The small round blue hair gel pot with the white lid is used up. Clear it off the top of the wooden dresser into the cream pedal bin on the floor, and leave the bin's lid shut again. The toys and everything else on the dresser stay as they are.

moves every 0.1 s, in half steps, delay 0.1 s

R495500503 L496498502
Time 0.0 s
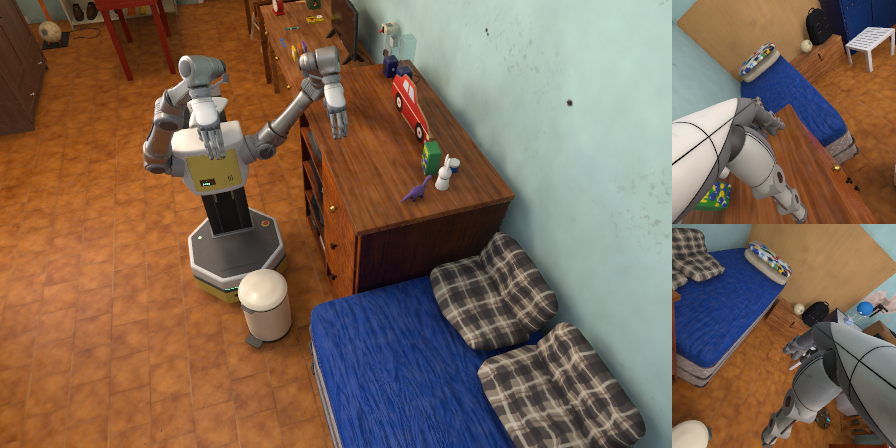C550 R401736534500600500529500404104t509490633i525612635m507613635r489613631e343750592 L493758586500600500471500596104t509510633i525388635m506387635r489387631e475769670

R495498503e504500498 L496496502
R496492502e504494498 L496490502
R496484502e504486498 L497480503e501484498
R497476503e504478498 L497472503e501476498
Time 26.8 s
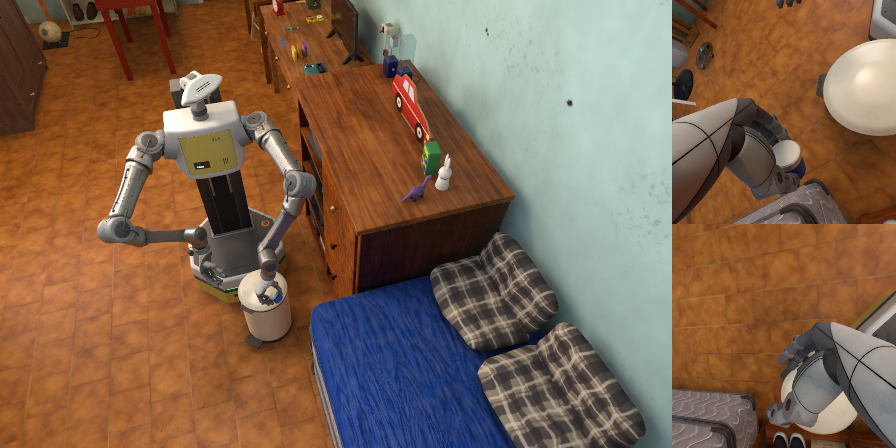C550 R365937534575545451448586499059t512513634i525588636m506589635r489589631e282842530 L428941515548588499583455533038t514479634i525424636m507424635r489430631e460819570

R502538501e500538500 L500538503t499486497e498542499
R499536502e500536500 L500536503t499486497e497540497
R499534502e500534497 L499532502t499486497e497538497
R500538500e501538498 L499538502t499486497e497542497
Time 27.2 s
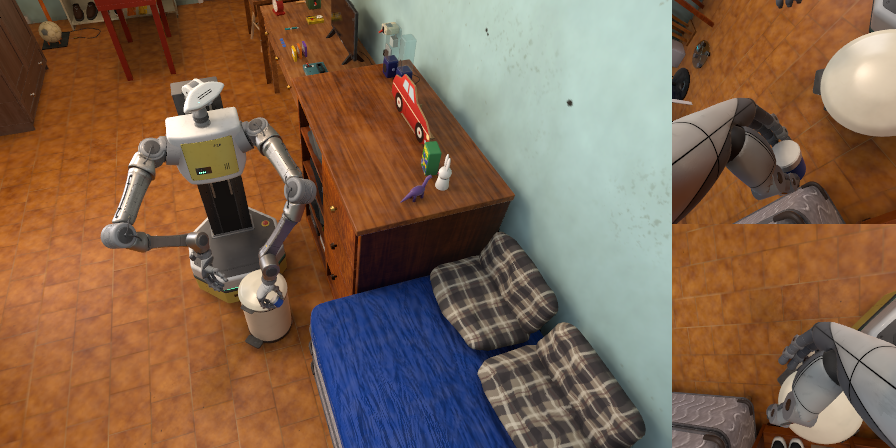C550 R365944534575545451448586499059t512513634i525588636m506589635r489589631e282850530 L428948515548588499583455533038t514479634i525424635m507424635r489430631e460827570

R502540501e500540500 L500538503t499485497e498544499
R500536503e500538500 L500536503t499485497e498540499
R499534502e498536499 L499534502t499486497e497540497
R499540502e500540500 L499540502t499486497e497544497
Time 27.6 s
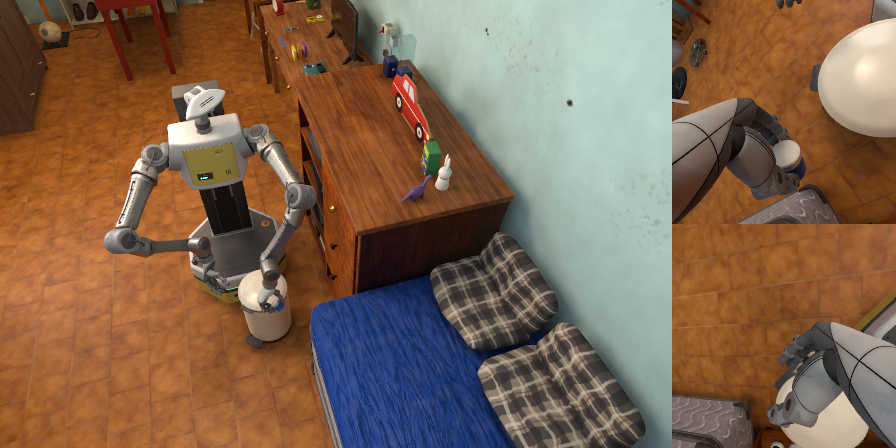C550 R365954534575545451448586499059t512513634i525588636m506589635r489589631e282858530 L428958515548588499583455533038t514479634i525424635m507424635r489430631e460836570

R502540501e500540500 L500540500t499486497e497544497
R502538501e501538498 L500536503t499486498e498540499
R499538502e500538500 L500536503t499486498e498542499
R499534502e500536500 L500534503t499485498e497540497
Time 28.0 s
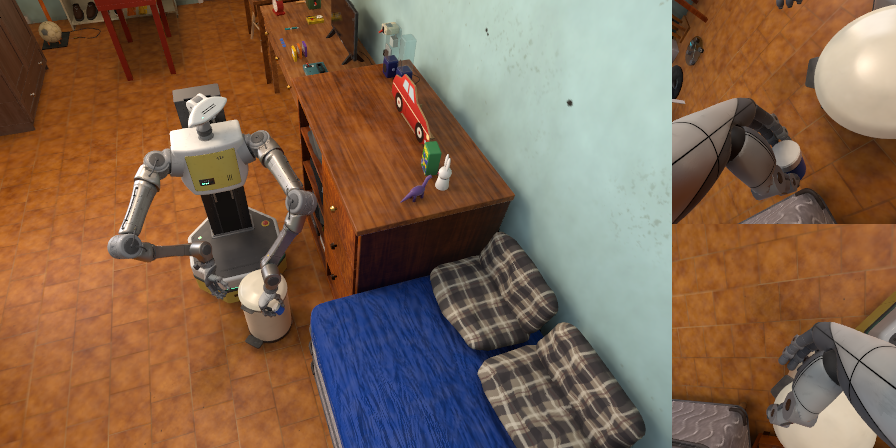C550 R365961534575545451448586499059t512513634i525588636m506589635r489589631e282867530 L428965515548588499583455533038t514479634i525424635m507424635r489430631e460844570

R500534500e500536500 L499536502t499485497e497538497
R500536500e501536498 L499536502t499485497e497540497
R499538502e500538500 L500536503t499485497e498540499
R500532503e498536499 L500532503t499485497e498536499
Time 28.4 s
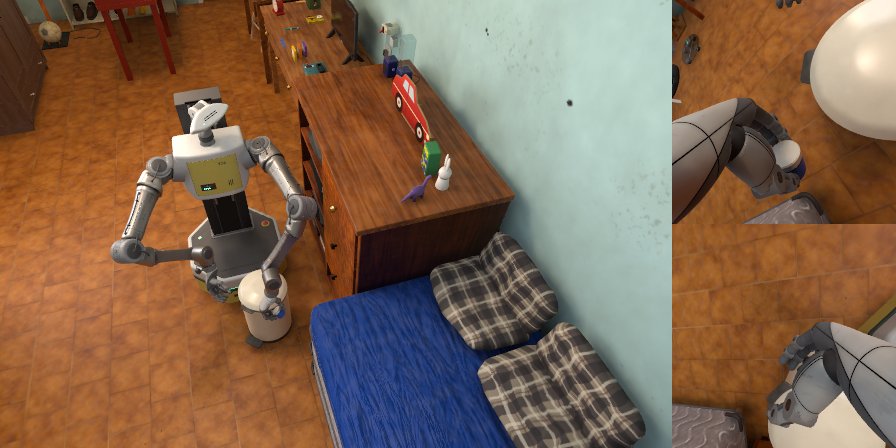C550 R365970534575545451448586499059t512513634i525588636m506589635r489589631e282875530 L428974515548588499583455533038t514479634i525424635m507424635r489430631e460853570

R502526501e500530497 L499526502t500485497e498532499
R502520501e500522497 L499518502t500485497e498524499
R499512502e498514499 L502510501t500486497e498516499
Re500506500 L502504501t500486497e498510499
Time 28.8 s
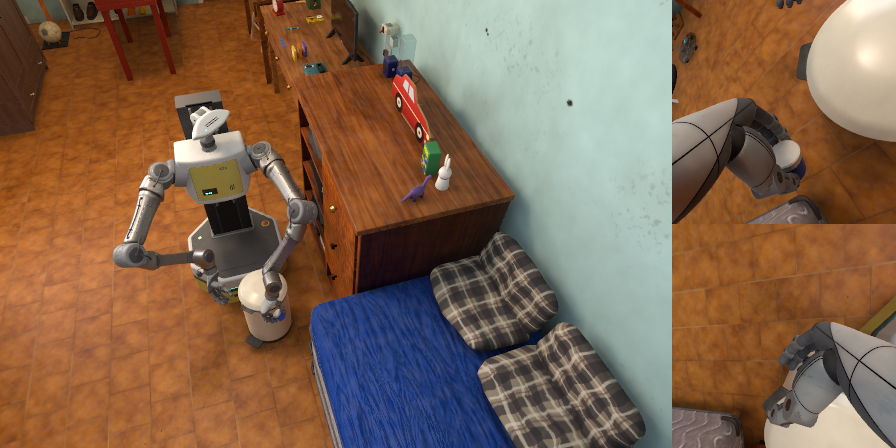C550 R365974534575545451448586499059t512513634i525588636m506589635r489589631e282880529 L428978515548588498583455533038t514479634i525424635m507424635r489430631e461857570

Lt500485497e495508496
R502500501e503500500 Lt500485497e496504499
Lt500485497
Lt500486497
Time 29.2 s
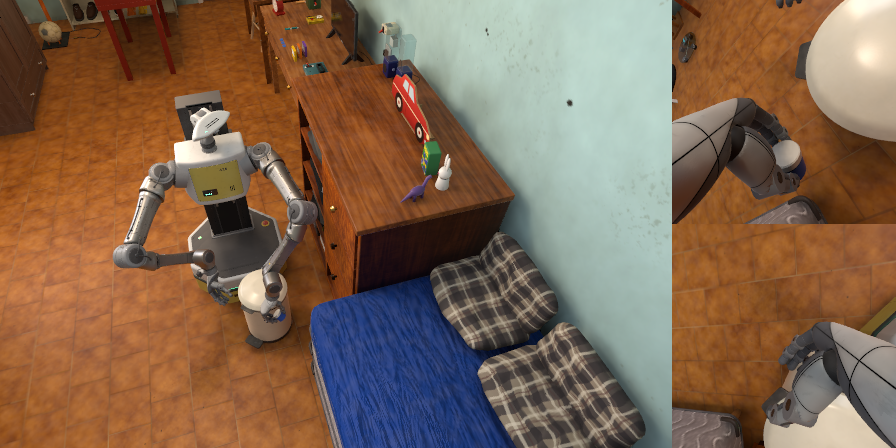C550 R365974534575545451448586499059t512513634i525588636m506589635r489589631e282880529 L428978515548588498583455533038t514479634i525424635m507424635r489430631e461857570

Lt500485497
R507514498497496500500 Lt500485497
R517532496493492502500 Lt500486497
R531552492489486504500 Lt500486497
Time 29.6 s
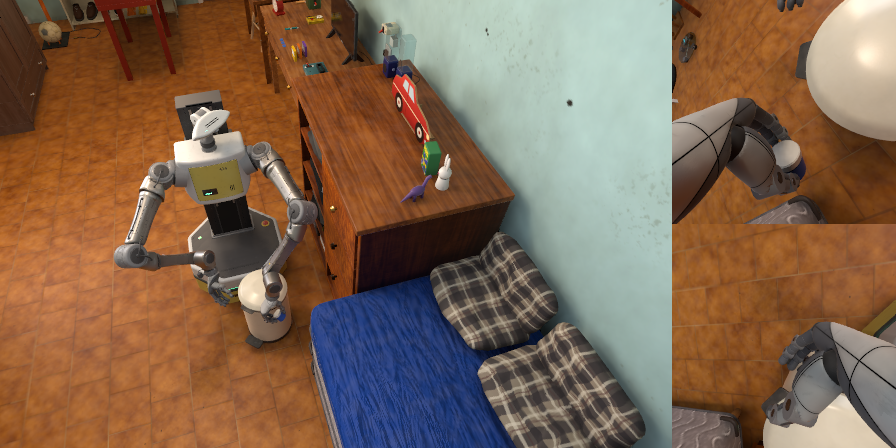C550 R368979533577544453448585494059t512513634i525588636m506589635r489589631e284883530 L428978515548588499583455533038t514479634i525424635m507424635r489430631e461858570

R542564489486484504500 Lt500486497
R551554484487486502500 Lt500485498
R556534482493492502500 Lt500485498
R554516481 Lt500485498
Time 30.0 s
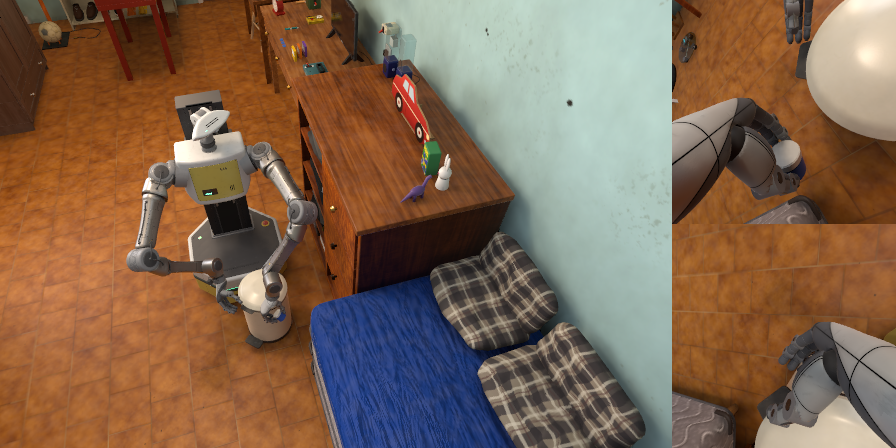C550 R378989530580541457448583483059t512513634i525588636m506589635r489589631e295891532 L428978515548588499583455533038t514479634i525424635m507424635r489430631e461858570

R546506484 Lt500485497
R539496486500498500500 Lt500485497
R533488489 Lt500485497
R519474493499498502500 Lt500486497
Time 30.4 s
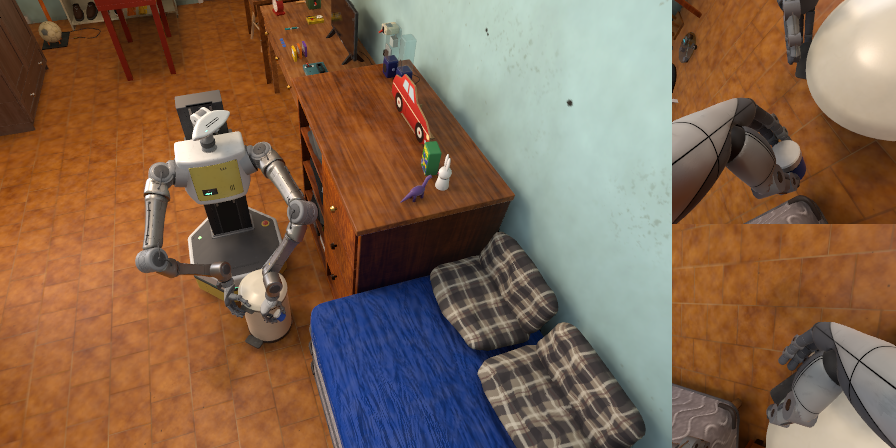C550 R387989527580542457448583483059t512513634i525588636m506589635r489589631e302891532 L428978515548588499583455533038t514479634i525424635m507424635r489430631e461858570

R507458498500496503500 Lt500486497
R502442501499492504500 Lt500485497
R503432505499490504500 Lt500485497
R509418514499488507500 Lt500485497
